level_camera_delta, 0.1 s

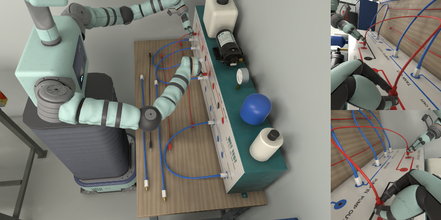R 175 805 770, 56 83 5, -10 0 100, 1, tips 13 31 104, 13 51 104, 6 38 52. L 152 804 1081, 56 83 3, -6 0 100, 1, tips 13 -30 104, 13 -49 105, 6 -38 52. Base. Camera 1011, 0 82 57, 100 0 0

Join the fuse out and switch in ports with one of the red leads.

R502500500500500500499t502510497i502490497m500500500 L502499500500500500499t501487495i502514495m500500500 B500500500
